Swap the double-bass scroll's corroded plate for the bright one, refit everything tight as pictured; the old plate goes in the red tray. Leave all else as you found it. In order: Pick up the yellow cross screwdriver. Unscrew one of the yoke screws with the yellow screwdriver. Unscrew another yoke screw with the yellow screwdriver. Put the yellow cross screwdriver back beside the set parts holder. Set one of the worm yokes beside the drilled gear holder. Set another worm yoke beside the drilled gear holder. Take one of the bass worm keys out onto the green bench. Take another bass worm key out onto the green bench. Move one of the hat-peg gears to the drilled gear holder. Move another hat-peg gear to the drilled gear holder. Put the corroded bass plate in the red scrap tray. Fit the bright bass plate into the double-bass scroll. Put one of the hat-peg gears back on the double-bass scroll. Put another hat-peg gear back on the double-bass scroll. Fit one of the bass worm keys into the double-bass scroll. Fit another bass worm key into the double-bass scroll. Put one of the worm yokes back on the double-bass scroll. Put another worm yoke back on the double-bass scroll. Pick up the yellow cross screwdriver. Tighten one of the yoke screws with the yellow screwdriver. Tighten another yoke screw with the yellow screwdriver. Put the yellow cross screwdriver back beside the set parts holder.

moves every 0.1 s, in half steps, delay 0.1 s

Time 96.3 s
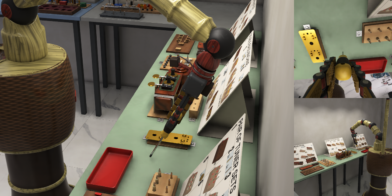C528 R519657501461591515466501406031e465552547

R544542488495500481500
R544554488492500477500
R542558487490498476500
R534562489491498474500
R528564491491500474500
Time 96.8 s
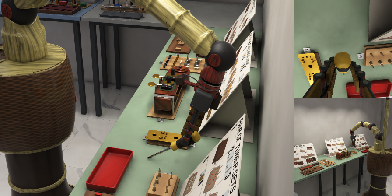C528 R530671497476597509467501406031e467558545

R520566493491500472500
R514566496489500471500
R507554499491500474500
R502542501494500483514
R499522502497500489500
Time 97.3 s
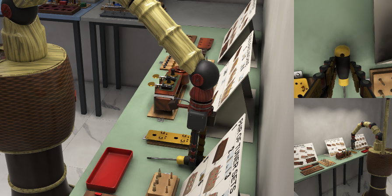C528 R534688496496600502467501406031e465559545

R499506502
hold
R498496503498500499500
hold
hold
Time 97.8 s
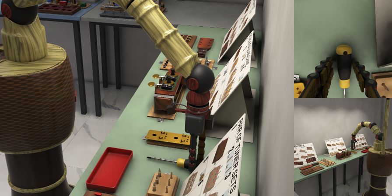C528 R535690496500600500467500406046e465559545

R497496501
hold
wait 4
R498494503
hold
hold
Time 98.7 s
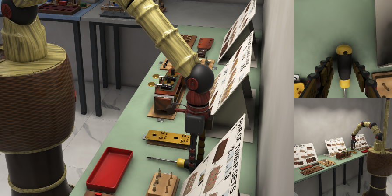C528 R535690496500600500467500406046e465559545

hold
R496474502
R496448502
R499412502
R496394502
